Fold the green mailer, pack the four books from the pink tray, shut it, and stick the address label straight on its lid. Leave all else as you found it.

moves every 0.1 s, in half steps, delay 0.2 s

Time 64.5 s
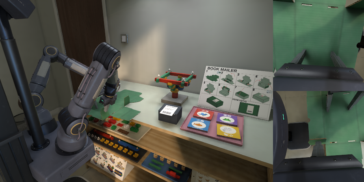C522 R436637497469593521556500583000e464534425 L423646536514598490443500418085e351544532

R476540510
R485532504
R492526501
R496518502
R499494502
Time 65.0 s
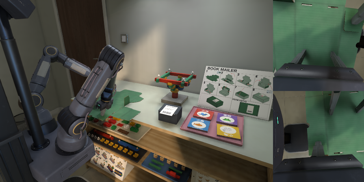C522 R431646500469593521556500583000e466537434 L423646536514598490443500418085e351544532

R502470501
R504452501
R507442497
R514436490
R522434489500500500525
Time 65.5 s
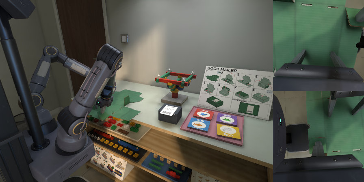C522 R432638500469593521556500583000e464534428 L423646536514598490443500418085e351544532

R525444517496500495500
R521460551492500490540
R512482581489500485540
R507500595488500482540
R504518593490500483540
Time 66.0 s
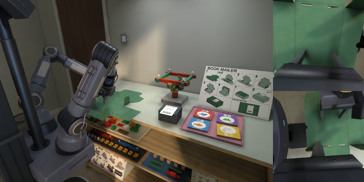C522 R437625509476596516556500583012e462533431 L423646536514598490443500418085e351544532

R501536579492500487540
R501560547496500492540
R500576517501500496531
R500572503
R501554498
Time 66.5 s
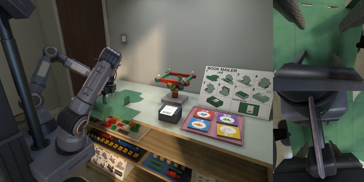C522 R438638526485598509556500583084e462542454 L423646537514598490443500418085e351544532

R500540497
R500530497
R498516499
hold
hold
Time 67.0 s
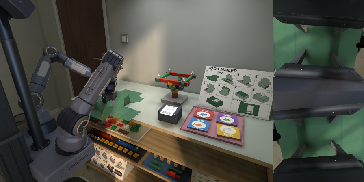C522 R438647526486598510556500583086e463545457 L423646537515598490443500418085e351544532

L496494499
R498512499500500500500 L496474502500500500490
L491454520500500497500
L481450545498498496472
L472468568495498494500
L468486580494500491469
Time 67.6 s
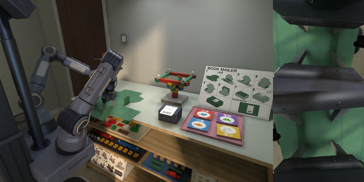C522 R438647526486599510556500583086e463545458 L421640540515598490443500418077e345542531

L465494588494500491500
L464492590494500491478
L465492588494500488500
L464492587495500489482
L464494587494500491500
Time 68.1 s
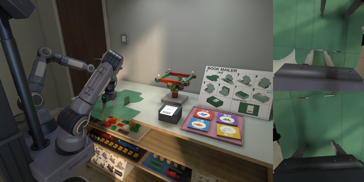C522 R438647526486599509556500583086e463545457 L412636563523596484444500417022e335549538

L471496577494500491492
L477504554
L487510530500498497500
L495508514
L498502503500500500500
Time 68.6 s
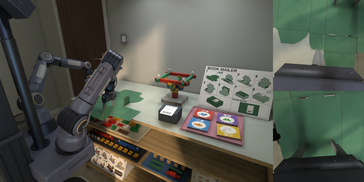C522 R438647526486599509556500583086e463545457 L404636582530593479443500418000e332556544

hold
hold
R500510500508500496500 L502508497506500495500
R500508500513500492500 L502516497513500492500
R498506499518500488500 L501518496517498490500
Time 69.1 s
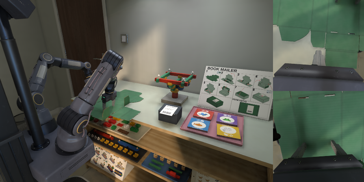C522 R438646526487599511556498583086e463544457 L404637584532593481444502417000e331557544

R498506499521500488500 L503518495519500487500
R500506500521500488500 L504518498516500487500
R500508500517500490500 L507516500514500490500
R500508500511500495500 L509512497509500494500
L513508492
